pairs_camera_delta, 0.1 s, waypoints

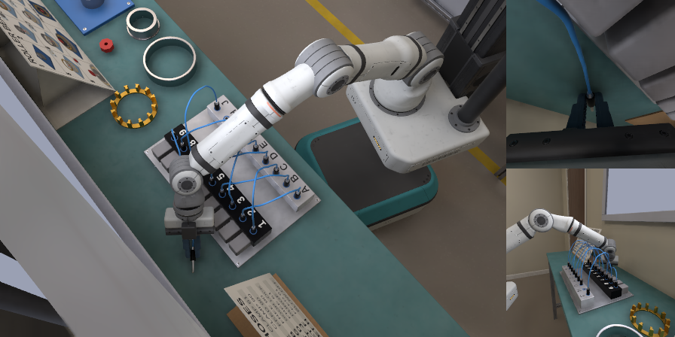R -146 202 1191, 0 84 54, 100 -3 4, 12. Base. Camera 1195, 2 -39 -92

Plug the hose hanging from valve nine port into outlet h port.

position x=+1 y=-38 z=-38 rotation rx=+1.6 ry=-7.1 rz=-2.0 grip=-12
